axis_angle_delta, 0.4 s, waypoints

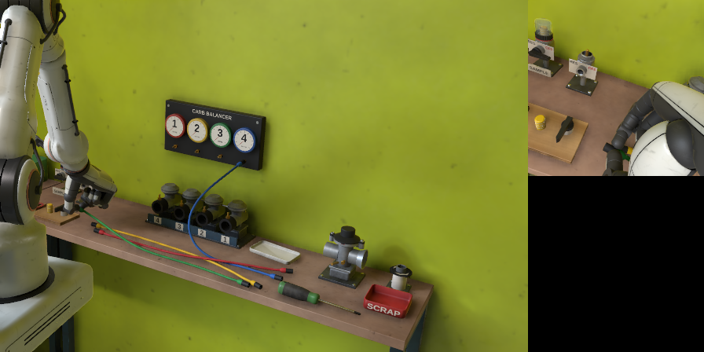R 627 200 55, 7 31 -95, 96 -27 -2, 0, tips 25 53 154, 26 78 157, 9 64 89, -14 61 80, -31 59 73. Base. Camera -765 -673 724, 92 23 -32, 27 -96 7

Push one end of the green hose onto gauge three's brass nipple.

position: 0.2 -4.6 6.6; rotation: 0.68 0.31 -0.67 11.6; thumb: 0.3 2.4 -1.4; index: 0.5 -2.3 -1.5; middle: 0.0 0.0 0.0; ring: 0.0 0.0 -0.1; little: 0.1 0.0 0.0
base: 0.0 0.0 0.0
